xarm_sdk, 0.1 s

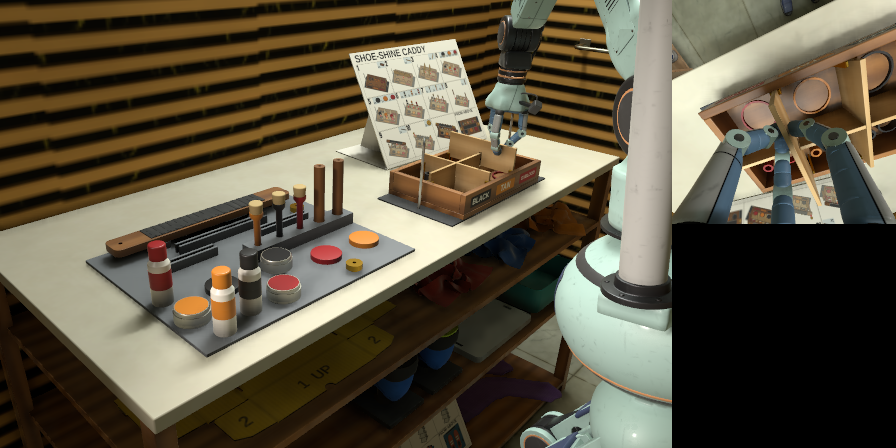R 396 -297 98, 0 4 -100, 78 63 3, 1, tips 0 -7 146, 11 6 146, -6 1 147. Base. Camera -285 911 527, 64 -64 -43, -70 -71 2
arm.set_servo_cartesian([395.9, -297.1, 97.8, 178.4, -1.6, 129.1])
arm.set_gripper_position(7)
arm.move_thumb(0.0, -6.8, 145.7)
arm.move_index(10.7, 6.4, 145.8)
arm.move_middle(-6.4, 1.1, 146.6)
base.move(0.0, 0.0, 0.0)

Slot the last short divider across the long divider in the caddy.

arm.set_servo_cartesian([395.9, -297.1, 95.8, 178.3, -1.5, 129.1])
arm.set_gripper_position(29)
arm.move_thumb(0.0, 7.4, 137.6)
arm.move_index(-6.6, -3.8, 134.6)
arm.move_middle(13.7, -8.1, 132.5)
base.move(-0.1, 0.0, 0.0)
